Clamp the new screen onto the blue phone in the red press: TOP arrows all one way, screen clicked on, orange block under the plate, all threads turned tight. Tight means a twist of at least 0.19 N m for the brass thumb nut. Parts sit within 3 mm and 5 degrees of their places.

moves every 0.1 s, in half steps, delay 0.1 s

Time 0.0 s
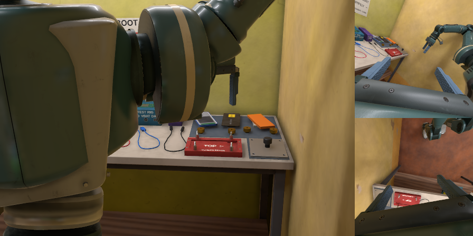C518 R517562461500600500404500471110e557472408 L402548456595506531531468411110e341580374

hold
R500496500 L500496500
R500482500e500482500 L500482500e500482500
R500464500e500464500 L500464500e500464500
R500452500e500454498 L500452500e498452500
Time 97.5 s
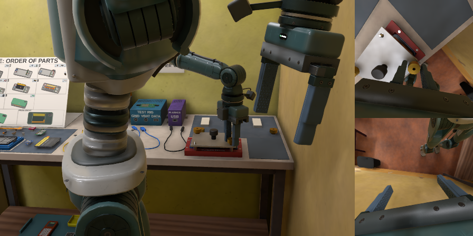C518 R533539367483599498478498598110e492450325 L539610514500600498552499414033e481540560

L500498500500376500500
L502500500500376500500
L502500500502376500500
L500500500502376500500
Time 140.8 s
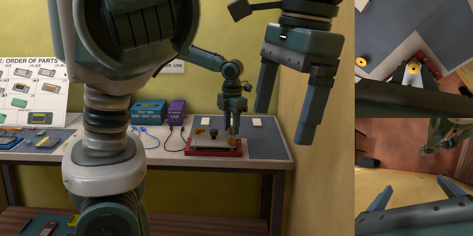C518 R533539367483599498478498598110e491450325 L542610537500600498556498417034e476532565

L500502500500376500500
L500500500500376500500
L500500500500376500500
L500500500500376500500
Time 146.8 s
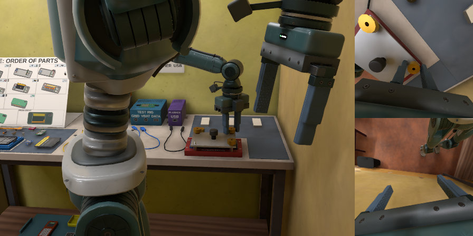C518 R533539367483599498478498598110e492450325 L542611538500600499576501565034e474537563

L500500500500376500500
L500500500500378500500
L500500498500376500500
L500500500500376500500
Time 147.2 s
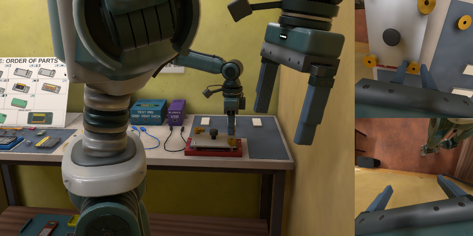C518 R533539367483599498478498598110e492450325 L542611538500600499508501600034e473539562

L500500500500376500500
L500500500498376500500
L500500500500376500500
L500500500500378500500
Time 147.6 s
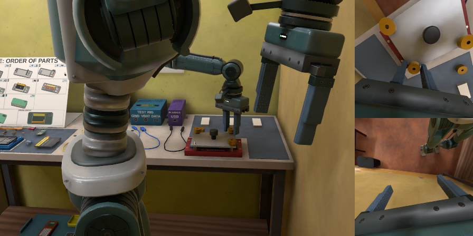C518 R533539367483599498478498598110e492450325 L542611538500600498427501569034e472543560

L500500500500376500500
L500500500500378500500e494520485
L500500500500376500500
L502500500500376500500
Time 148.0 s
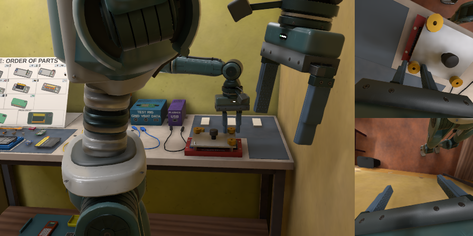C518 R533539367483599498478498598110e492450325 L542611538500600498401500487034e470548557

L500502500500392500490
L500500500500474500500
L500500500502566500500
L500500500502614500500
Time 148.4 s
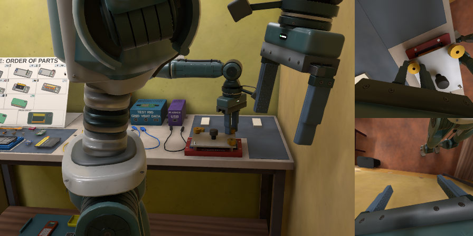C518 R533539367483599498478498598110e492450325 L542611538500600498427499432028e469552553

L500500500500624500500
L500500500500624500500e510468522
L500500500500624500500
L500500500500622500500
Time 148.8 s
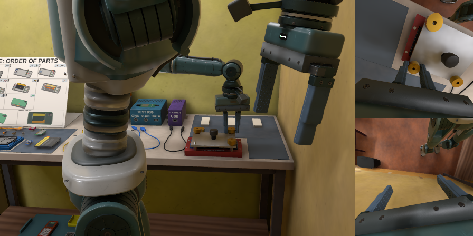C518 R533539367483599498478498598110e492450325 L542611538500600499401500510028e471546558

L500500500500624500500
L500500500500624500500
L500500500500624500500
L500500500500622500500
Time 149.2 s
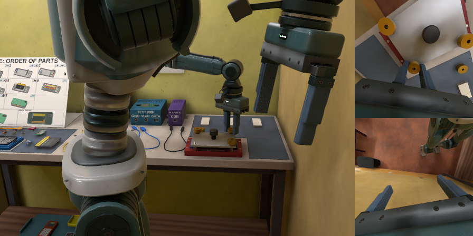C518 R533539367483599498478498598110e492450325 L542611538500600499446501584028e472542561

L500500500500624500500
L500500500500624500500
L500500500500626500500
L500500500500622500500
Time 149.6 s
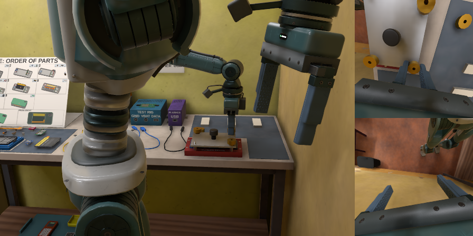C518 R533539367483599498478498598110e492450325 L542611537500600499532501595028e473538562

L500500500500622500500
L500500500500624500500
L500500500500626500500
L500500502500624500500
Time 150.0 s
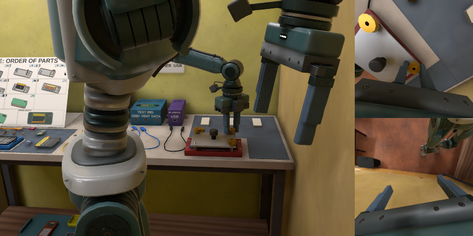C518 R533539367483599498478498598110e492450325 L542611537500600499594500535028e475536564

L500500502500626500500
L500500502500624500500
L500500502500622500500
L500500500500622500500
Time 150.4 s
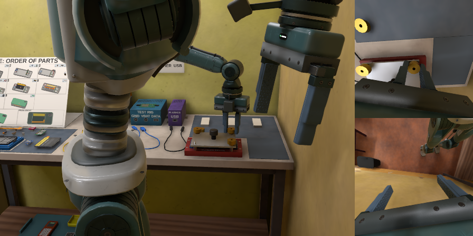C518 R533539367483599498478498598110e492450325 L542611537500600499586499449028e476533565

L500500500500618500500e508484506
L500500500500574500500
L500500500500530500500
hold
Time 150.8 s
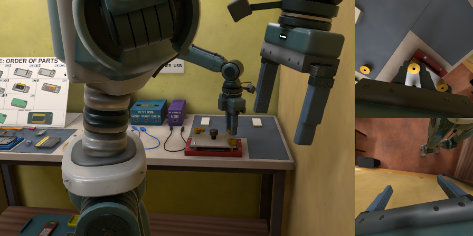C518 R533539367483599498478498598110e492450325 L542611537500600498527499404028e477531566

hold
L500500500500450500510
L500500500500400500506
L500500500500376500500
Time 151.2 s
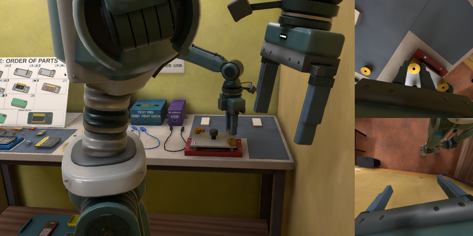C518 R533539367483599498478498598110e492450325 L542611537500600499537499407029e477531565

L500500500500376500500
L500500500500376500500
L500500500500378500500
L500500500500376500500
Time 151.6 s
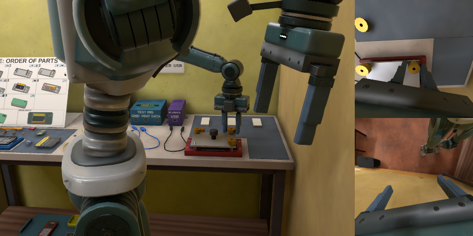C518 R533539367483599498478498598110e492450325 L542611537500600499595499470034e475533565

L500500500500376500500
L500500500500376500500
L500500500500378500500
L500500500500376500500
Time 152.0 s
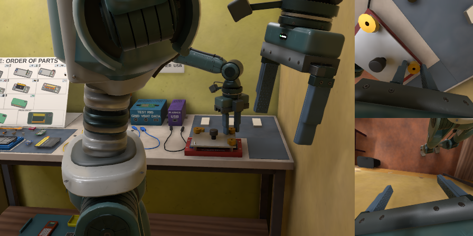C518 R533539367483599498478498598110e492450325 L542611537500600499583500555034e474536564

L500502500500376500500
L500502500500376500500e497510495
L500500500500376500500
L500500500500376500500
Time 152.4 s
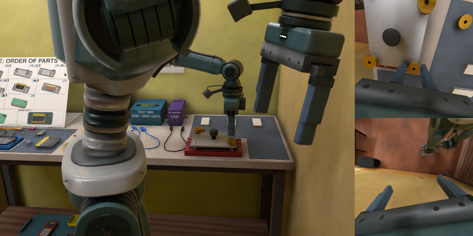C518 R533539367483599498478498598110e492450325 L542611537500600499509501600034e473539562

L500500498498376500500
L500500500498376500500
L500500500500378500500
L500500500500378500500
